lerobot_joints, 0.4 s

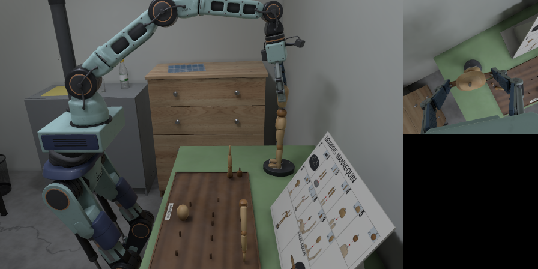R joints -10 49 -8 49 2 72 16, 721 62 302, 18 -4 -98, -20 -98 1, 111. Torso joints 384. Base. Camera 531 -1087 630, -8 92 -38, 100 7 -4
{"j1.pos": -9.8, "j2.pos": 48.9, "j3.pos": -7.7, "j4.pos": 48.9, "j5.pos": 2.5, "j6.pos": 72.2, "j7.pos": 16.5, "grip.pos": 80, "t1.pos": 383.9, "forward.pos": 0.0, "left.pos": 0.0, "turn_left.pos": 0.0}

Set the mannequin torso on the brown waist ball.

{"j1.pos": -9.9, "j2.pos": 48.8, "j3.pos": -7.7, "j4.pos": 49.5, "j5.pos": 2.5, "j6.pos": 71.7, "j7.pos": 16.5, "grip.pos": 73, "t1.pos": 383.9, "forward.pos": 0.0, "left.pos": -0.1, "turn_left.pos": 0.0}
